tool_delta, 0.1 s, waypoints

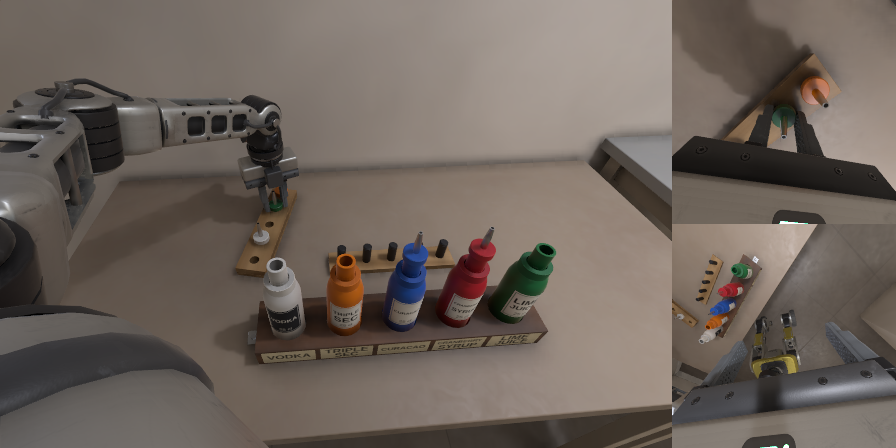R 323 3 93, 0 100 0, 81 0 -59, 110. L -137 486 552, 0 100 0, 91 0 42, 30. Base. Head 36 45. Camera 1306, 0 71 71, 100 0 0

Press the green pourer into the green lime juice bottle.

R499501500 L500500492501500500470 B500500500 E499500
